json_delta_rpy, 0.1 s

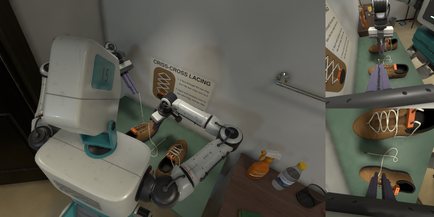R 441 -54 154, 10 24 -97, -93 37 -1, 12. L 507 114 306, -20 -68 -71, -97 25 4, 4. Base. Camera -180 -269 924, 70 21 -68, 37 -92 9

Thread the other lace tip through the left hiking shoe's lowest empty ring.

{"left": {"position": {"x": -5.0, "y": -2.3, "z": 32.4}, "rotation": {"roll": -1.5, "pitch": -0.2, "yaw": 2.6}, "grip": 0.00}}
